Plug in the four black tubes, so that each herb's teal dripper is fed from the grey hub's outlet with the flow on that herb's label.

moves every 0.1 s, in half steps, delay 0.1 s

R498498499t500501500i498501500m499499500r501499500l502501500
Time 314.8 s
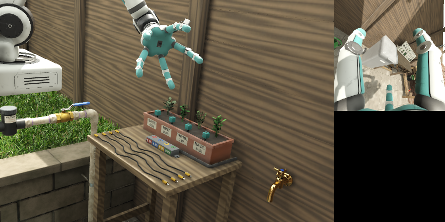C518 R505530473532529410406497466158t500410647i585472647m553573647r447573647l415472647e418438509

Rt500507501i492503502m495493502r505493502l508503502
Rt500530507i475508506m485479506r515479506l525508506
R499500497t500533506i475508505m485479505r515479505l525508505
Rt500528503i475508503m485479503r515479503l525508503
Rt500516499i479507500m485479500r515479500l525508500
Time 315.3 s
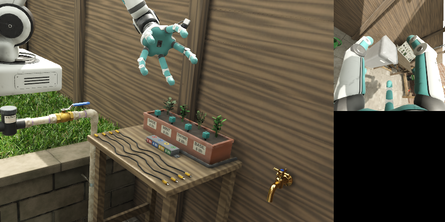C518 R504530474532529410406497466120t500435653i566479652m541556652r459556652l434479652e418438509

Rt500512497i483505498m485479498r515479498l525508498
Rt500512496i487504497m486481497r515479496l522507497
Rt500512495i490503497m488483497r515480494l520506497
Ri492503497m489485497r514481492l518506497
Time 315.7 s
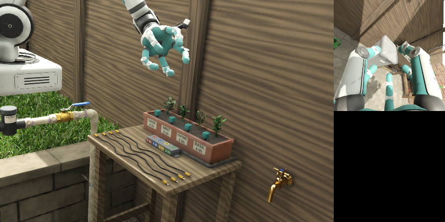C518 R505531473532529410406497466066t500456650i543486650m523532651r477532650l463488651e418438509

Ri494502497m491487497r513482490l514505497
Rr513483488
Rr512484487
Rr511485485
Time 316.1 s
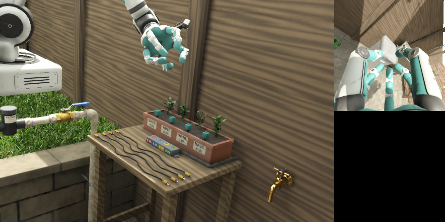C518 R505531473532529410406497466029t500464647i535489647m512516647r493509640l481494647e418438509

Rr510486484
Rr509487483
R497498496r508489482
Rr507491481
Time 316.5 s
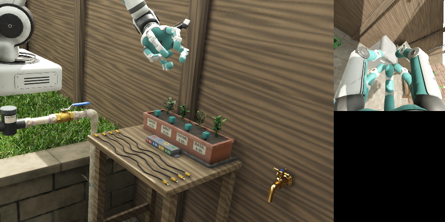C518 R505531473532529410406497466026t500464647i534489646m511515647r505493624l482494647e418438509

Rr504494485
Rr502497488
Rr500499490
R500504504r500501492
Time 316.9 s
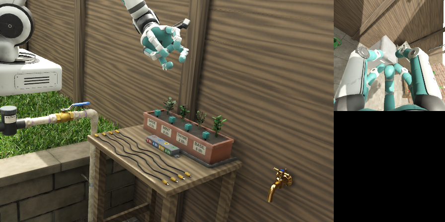C518 R504530473532529410406497466035t500464647i534489646m511515647r513483603l482494647e418438509

R503522524501494503500
R509542548502490505500
R514558564503488506500
R516566572504486505500
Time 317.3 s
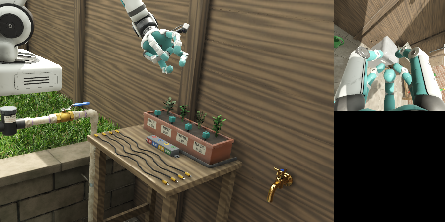C518 R505535479534530411407495463034t500464647i534489646m511515647r513483593l482494647e421440512

R518568573507486504500
R518568573509488500500
R516568572512490499500
R516570572513492498500
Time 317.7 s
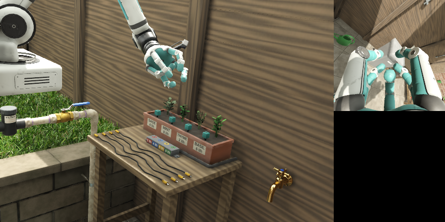C518 R510550495542534416411495454034t500464647i534489646m511515647r513483593l482494647e430446521

R515570569516494495500
R515570569517496493500
R516570567520498492500
R516572567523500492500
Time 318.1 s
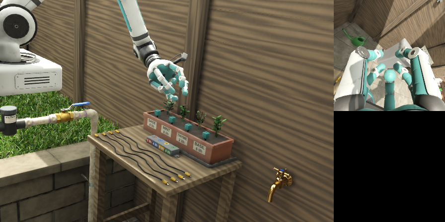C518 R513566511546541422413502450034t500464647i534489646m511515647r513483593l482494647e438454531

R516572567524504490500
R515572567526506489500
R515572565530508486500
R515572562533510486500
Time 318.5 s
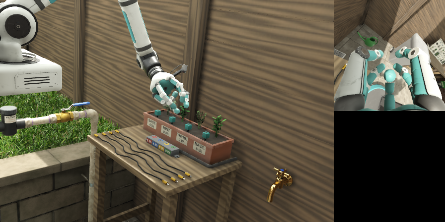C518 R517582526548551428413517454034t500464647i534489646m511515647r513483593l482494647e444464540

R514570555532512487500
R514566550532514487500
R511562547530514486500
R510562541529516488500
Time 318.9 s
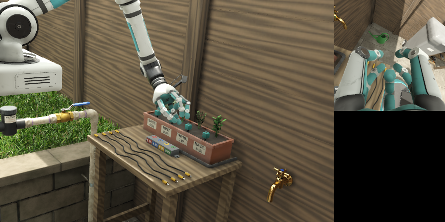C518 R520598539547561437412535468034t500464647i534489646m511515647r513483593l482494647e448473546

R510560537531518489500
R508558532531520489500
R507558526528520490500
R507558522525520491500
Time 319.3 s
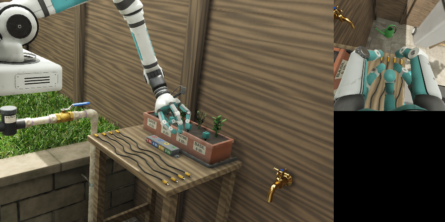C518 R522612549545570444413548490034t500464647i534489646m511515647r513483593l482494647e451481549

R505550512522518493500
R503538504515512497500
R500520500510506498500
hold
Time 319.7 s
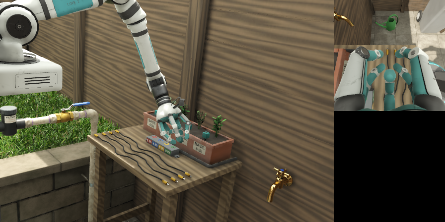C518 R523623552541576450415552509034t500464647i534489646m511515647r513483593l482494647e454489550

hold
hold
R516532483
R535568469
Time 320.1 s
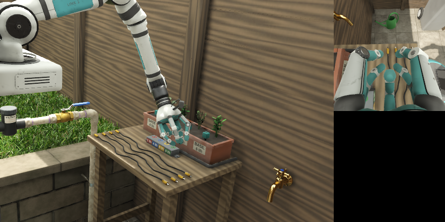C518 R523624552541577451415552510034t500464647i534489646m511515647r513483593l482494647e455489550

R544584460498500499500
R540576462
R522546475
R506514489
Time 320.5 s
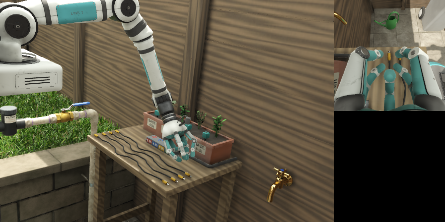C518 R532640545541576450415552510034t500464647i534489646m511515647r513483593l482494647e462504548

hold
R498496499
hold
hold
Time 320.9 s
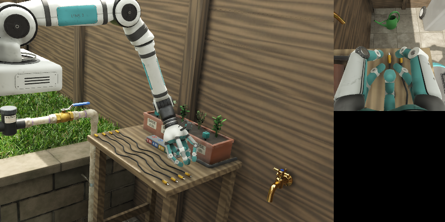C518 R533642544542576450415552510034t500464647i534489646m511515647r513483593l482494647e463506547

hold
R501498498
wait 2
R498498499
hold
R499506497
R498524495502496501500
R498536495
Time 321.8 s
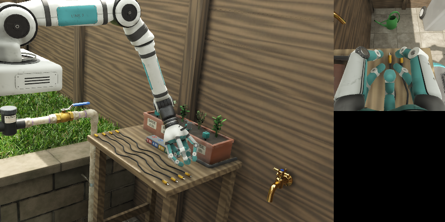C518 R533642544542576450415552510034t500464647i534489646m511515647r513483593l482494647e463506547

R497536496
R498528499
R498522499
R501514498
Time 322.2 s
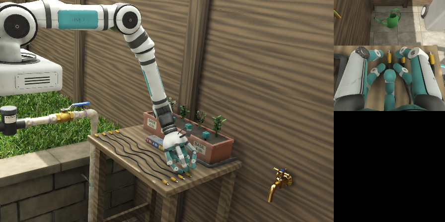C518 R533650544542577451415552508034t500464647i534489646m511515647r513483593l482494647e464513547

R497514496m499501500
Rm497505501l496502502
R500510496m495509502l492505503
Rm493513503l489507504
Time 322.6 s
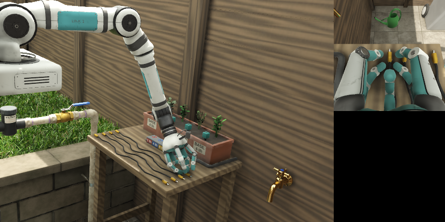C518 R533651544542576451415552508033t500464647i534489646m513511645r513483593l486492645e464515548

Rm491517503l485510505
Rm491518504l482511505
Rm484491493l514510493
Rm483488489l518511488
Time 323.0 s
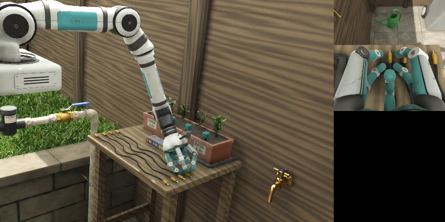C518 R533651544543576451415553508034t500464647i534489646m511513646r513483593l485495646e464514548

Rm486490491l516510489
Rm493497496l507506494
Rm493498497l506506495
Rl506505496
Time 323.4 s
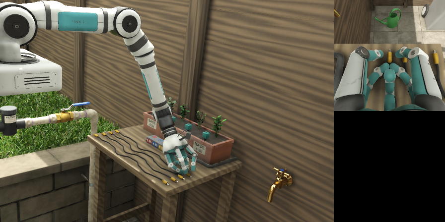C518 R533652544542576451415552508028t500464647i534489646m506506642r513483593l493497642e464515548

Rm494498498l505504497
hold
hold
hold
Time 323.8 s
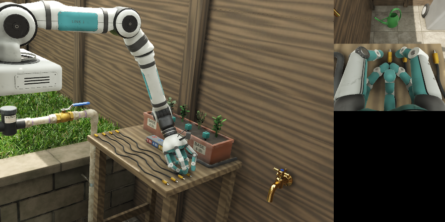C518 R533652544542577451415552508027t500464647i534489646m506505642r513483593l493496642e464515548

R500496496
R500488496
R499474497m493497496
R498462499m493495495
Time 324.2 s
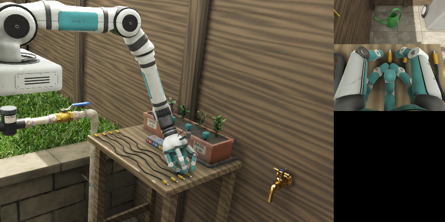C518 R533651544542577451415552508028t500464647i534489646m505506643r513483593l492497643e464514547

R496464498
R499480497
hold
hold
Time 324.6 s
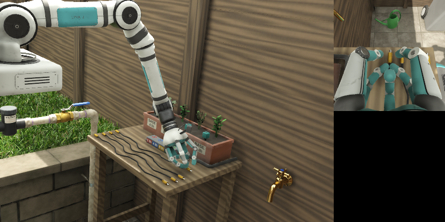C518 R533645544542577452415552508028t500464647i534489646m505507643r513483593l492497643e463508547

hold
Rt500504500i497501500m496495499l506502499
Rt500518502i490503502m489484485l519506485
Rt500518501i490503502
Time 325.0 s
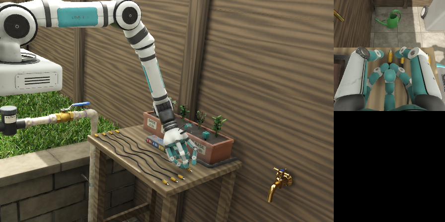C518 R533645544542577452415552508026t500466647i533489647m505507644r513483593l492497644e463508547

Rt500516499i490503501m487484485l519508485
Ri488504499m486486484l517510484
Ri488504498l517510484
hold
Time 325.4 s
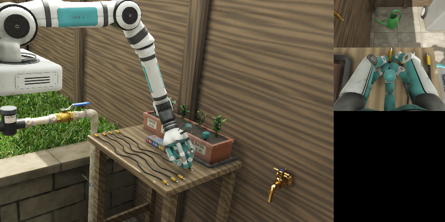C518 R533645544542577452415552508014t500482648i521493648m507503641r513483593l496494642e463508547

Ri488504496
Ri484504494
Ri483503493m486486484
Rt500506497i481502491
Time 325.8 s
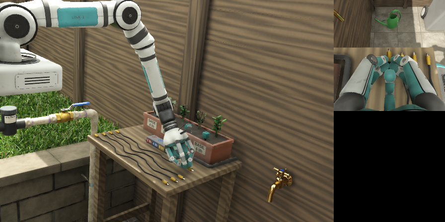C518 R533645544542577452415552508014t500483648i515497648m505503641r513483593l495494641e463508547

Rt500509496i492500496
Rt500512494i497499498
R498492499503500499500t500514493i496498496
R500470500509506496500t500515492i496496496
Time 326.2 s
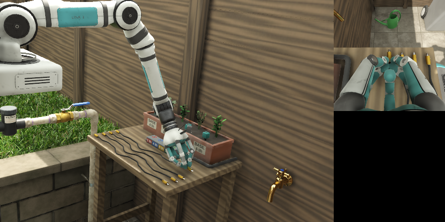C518 R533645544542577452415552508012t500485647i515497648m505503641r513483593l495495641e463508547

R500444500515512492500t500505497i494495495
R501434503521516491500t500501499i492495495m487485484
R501458503516510495500t500500499i490496496
R501486498505504498500t500501500i491500498
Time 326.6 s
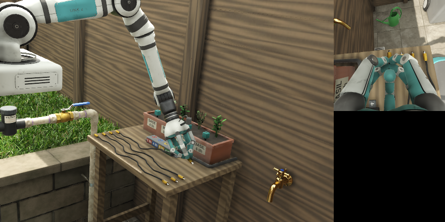C518 R533636545543579457419555520012t500485647i513493645m505504641r513483593l494495641e462498545

Ri492505499
Ri492509499
R498498499t500502499i495512499
Ri499512500
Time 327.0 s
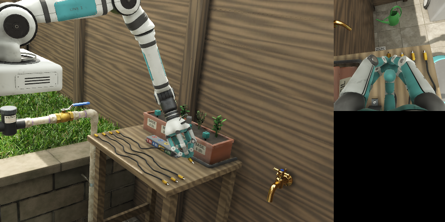C518 R533634545542580458419555523012t500484648i510495647m504504641r513483593l494496641e462496544

R499498497i503509499
Ri501501498m488485484
Ri499497498m488485484l518508484
Ri498496498
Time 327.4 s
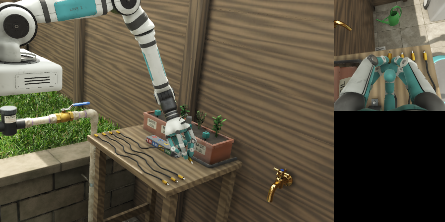C518 R533634545542580458419555523012t500484648i516499648m504503640r513483593l495496640e462496544

Rm487486484
Rl517509484
Rm487486484
hold
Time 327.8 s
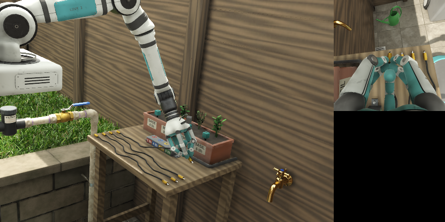C518 R533634545542580458419555523012t500484648i515496647m504502640r513483593l496495640e462496544

R497488501505504498500
R496476503511508497500i498500499m487486484
R499464506517512493500
R502456508524516490500
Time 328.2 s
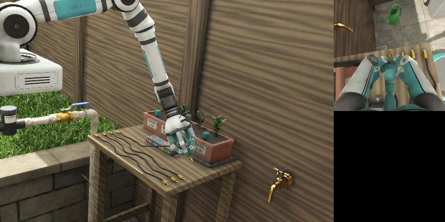C518 R533632545542581460421555527012t500484648i515496647m504502640r513483593l496495640e461493544

R505452512526518489500
R505456512528518490500
R507462513528520490500
R507464513529520493500
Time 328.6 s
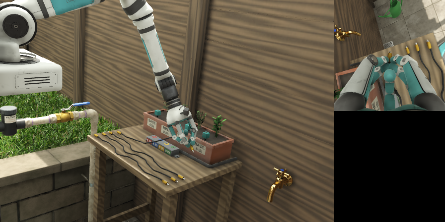C518 R534622549544585471431553549012t500484648i515496647m504502640r513483593l496495640e459484540

R506466514529520493500
R506468514529520493500
R507472517528520494500
R507472517528518494500
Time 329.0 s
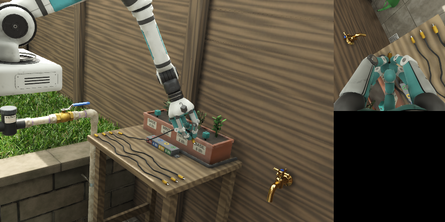C518 R536615552546587483443544570012t500484648i515496647m505502640r513483593l496495640e457477537

R508474515528518494500
R509476516528520494500
R509480516529520497500
R509480518529520497500
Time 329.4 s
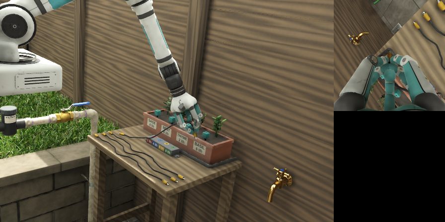C518 R538610557547588494456530585012t500484648i515496647m505502640r513483593l496495640e455473534

R509480518529520497500
R509482518530520498500
R510482519530520500500
R510484519530518500500
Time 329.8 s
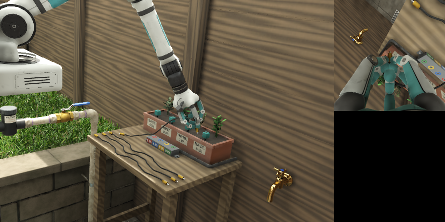C518 R540607562548587506470510595012t500484648i515496647m505502640r513483593l496495640e454470532

R511486522530518500500
R509488521530518503500
R511490522530520503500
R514492521529520504500
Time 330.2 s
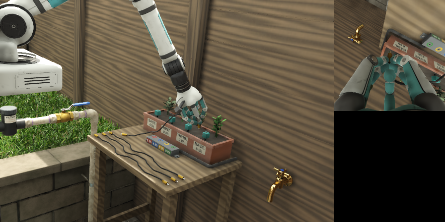C518 R543604567549585518483489598012t500484648i515496647m505502640r513483593l496495640e455470530

R514496521529518504500l517509484
R513496523529516504500
R515498524528516506500
R515502526530518507500
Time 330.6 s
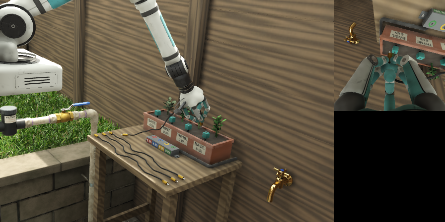C518 R546603573550582530498467594012t500484648i515496647m505502640r513483593l496495640e456472529

R517506527529518509500
R522510527529516509500
R523518528522510505500
R523524526513504500500
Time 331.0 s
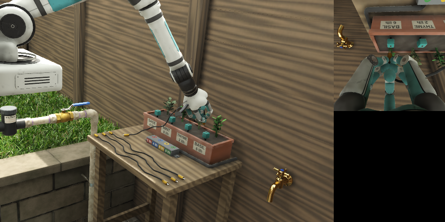C518 R551605579549577540512448585012t500484648i515496647m505502640r513483593l496495640e460477529

R516518517
hold
hold
hold
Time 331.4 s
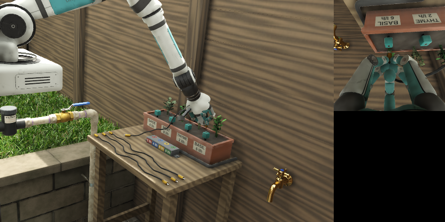C518 R554609583549576543512445583012t500484648i515496647m505502640r513483593l496495640e463482531

hold
hold
R499506497
R500512496
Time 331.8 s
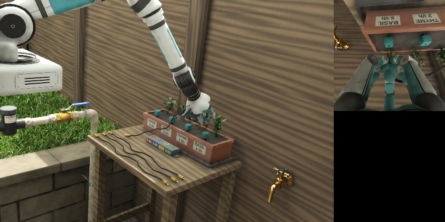C518 R554608583549576543512445583012t500484648i515496647m505502640r513483593l496495640e463482531

R501516494
R500514496
R501512498
R502506501
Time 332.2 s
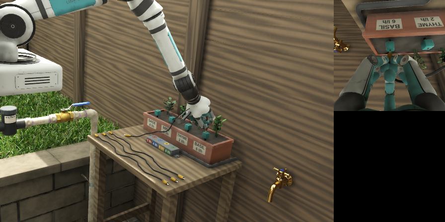C518 R554612582549576543512445583012t500484648i515496647m505502640r513483593l496495640e464485531

R502504501
R501504503
R501504503
R502502501
